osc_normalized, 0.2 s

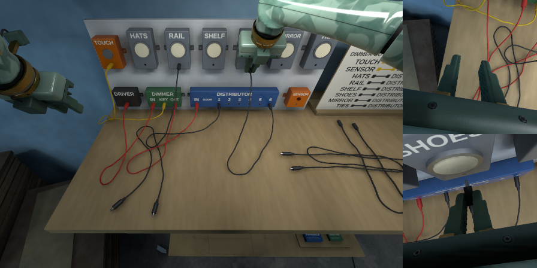R 695 -149 219, 50 1 -86, -1 -100 -2, 10. L 510 316 205, 52 0 -86, 0 -100 -1, 27. Base. Head 0 45. Camera 158 0 470, 71 0 -71, 0 -100 0

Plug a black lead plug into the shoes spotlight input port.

[0.035, 0.002, -0.004, 0.000, 0.000, 0.000, 1.00, 0.000, 0.000, 0.000, 0.000, 0.000, 0.000, 0.51, 0.000, 0.000, 0.000, 0.000, 0.000]
